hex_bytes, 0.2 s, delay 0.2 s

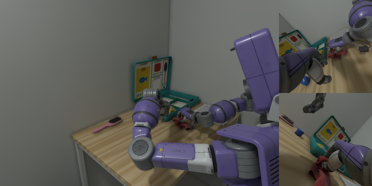R 250 543 1021, -19 79 58, -42 -60 68, 3, tips 16 41 123, 21 59 125, 4 58 125, -13 53 122. L 128 459 896, 8 98 15, -46 17 -87, 39, tips 15 -20 124, 21 -74 125, 4 -74 125, -13 -75 122. Base. Camera 581, -1 33 94, 100 2 0

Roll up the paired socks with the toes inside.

7F685C7F48067ED806FFF800800800800800800800800800800800800800800800800800800968800800800800800800800800800800800800800800800
